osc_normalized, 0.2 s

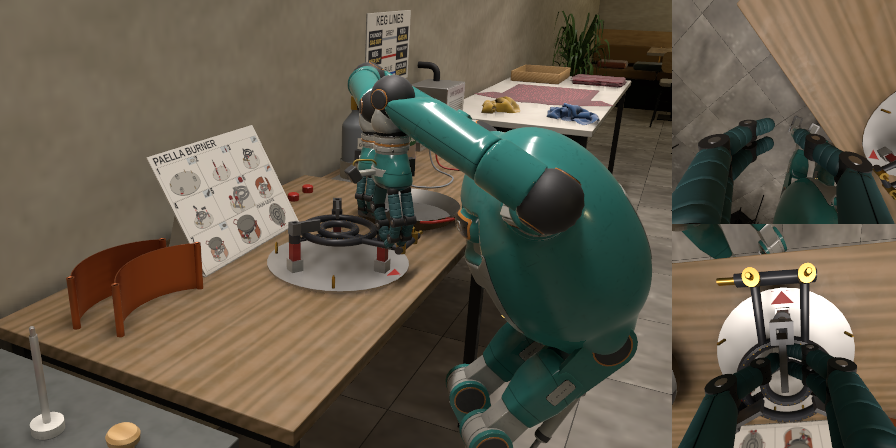R 376 -30 156, 1 0 -100, 52 85 0, 1, tips 0 -10 145, 12 8 146, -12 8 146. L 380 355 238, -2 4 -100, 36 -93 -4, 20, tips 0 19 146, 12 -18 147, -12 -19 146. Base. Camera 516 1416 650, -4 -94 -34, -100 4 1

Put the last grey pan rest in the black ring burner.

[0.000, 0.000, -0.017, -0.005, 0.013, 0.001, 1.00, 0.000, -0.001, 0.006, 0.000, -0.004, -0.008, 0.000, 0.000, 0.000, 0.000, 0.000, 0.000, 0.000, 0.000, 0.000, 0.68, 0.000, 0.000, 0.000, 0.000, 0.000, 0.000, 0.000, 0.000, 0.000, 0.000, 0.000, 0.000]
